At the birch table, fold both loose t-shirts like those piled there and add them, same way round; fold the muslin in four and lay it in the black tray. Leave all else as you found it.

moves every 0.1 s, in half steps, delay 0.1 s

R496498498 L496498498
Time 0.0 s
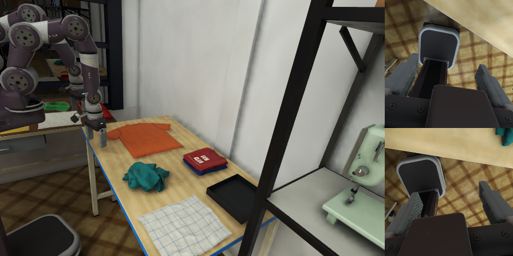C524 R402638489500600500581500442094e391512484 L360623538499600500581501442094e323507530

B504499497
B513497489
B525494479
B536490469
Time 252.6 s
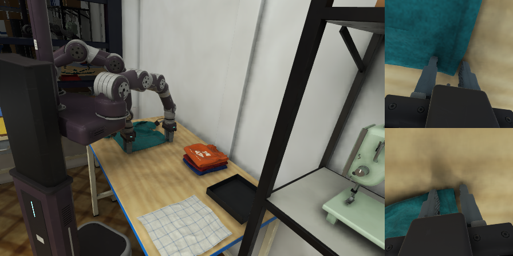C524 R481676584504600503568500426035e461569537 L425676536500600500561500421036e412550531

hold
hold
hold
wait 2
R496504498501500498495 L498502499500500500495
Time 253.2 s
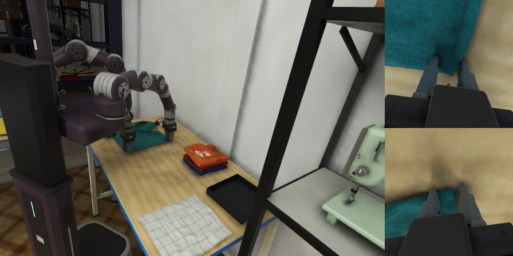C524 R481676584504600504568500426035e461569537 L425676536500600500561500421034e412550531

R496504500 L497502501
R496506500498500499494 L495500502500500500490
R493506501 L494500504
R493504501500500500492 L493502506500500500493
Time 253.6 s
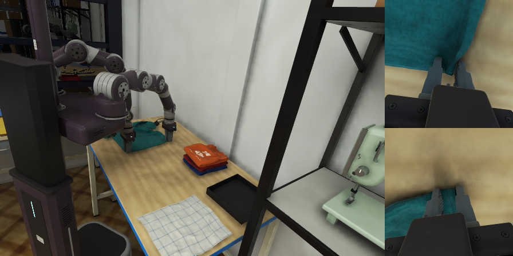C524 R481676585504600504568500427024e460569537 L424676536500600500561500421023e411550531

R492504503 L493502506
R492504503498500499495 L494500504500500500494
R492504503 L493500506
R492504503501500498497 L493502506500500500497
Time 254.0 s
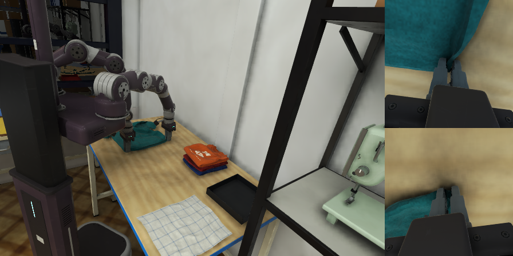C524 R480676586504600503568500427011e460570537 L423676537500600500561500421010e411550532

R492506503 L493502506
R493506501 L494500504
hold
R496506500 L496502503
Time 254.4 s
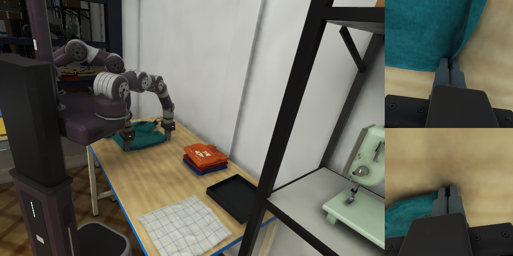C524 R479676587504600504568500427006e459570538 L423676538500600500561500421006e410550533

R496506498500500500495 L497502501500500500495
hold
hold
R496506498
hold
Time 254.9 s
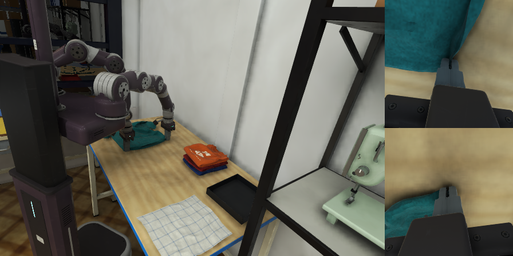C524 R479676587504600504568500427003e459571538 L423676539500600500561500421003e410550533

hold
R497500496 L497494501
R497490496 L497486501
R496476498502502501500 L496472503503500499500
R497458501505502503500 L495458502504500500500
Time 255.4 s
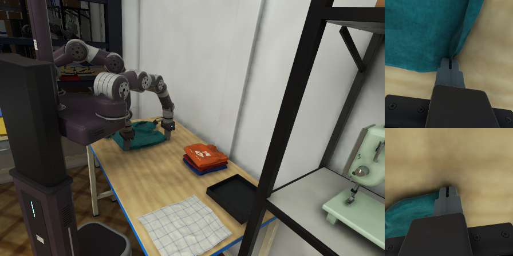C524 R479675587504600504568500427003e459569538 L423675539500600500561500421003e410549533

R496442498507502503500 L493444501505498503500
R496430500507502503500 L495434502505498503500
R495426502507502503500 L494428504505498503500
R495426502507502503500 L492426507508498502500
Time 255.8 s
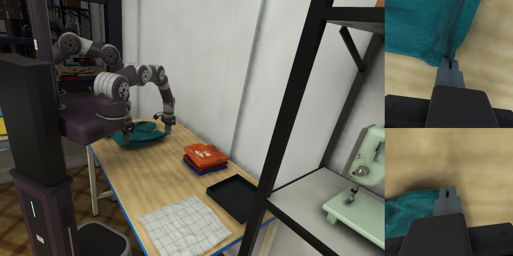C524 R478663587502600509567505426003e460556537 L422663540500600504562503421003e405538530

R496426505510502502500 L492428507509498500500
R495424506513500502500 L494426508511498501500
R493424506514498502500 L493424510513498500500
R492426507514498502500 L491424509513498500500
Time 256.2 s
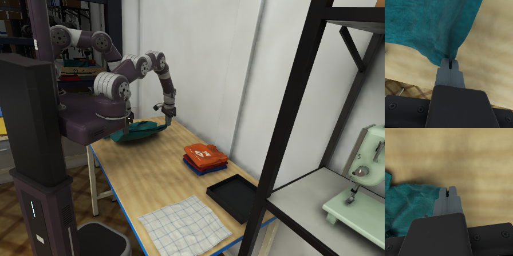C524 R478647589501598517566513426003e459540534 L421647542500599511563509423003e398525526

R491426509514498502500 L491426509513500500500
R492424512515498501500 L490426511514500498500
R491424514515496501500 L490426513514498498500
R490426513514496502500 L490426511514498498500
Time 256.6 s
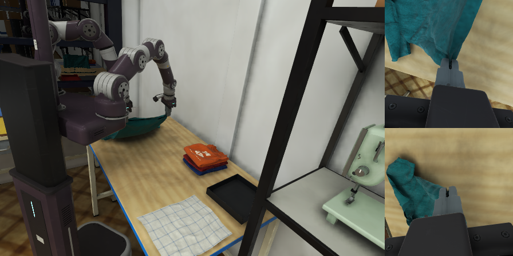C524 R476631591499596529567522429003e458526529 L419631544501598521564515424003e387513520

R489426515516498503500 L490426511514498498500
R489426515517498501500 L489426510513498500500
R490424513515498501500 L490424513513498500500
R490424513515496501500e493478488 L490424513514498498500e465456485
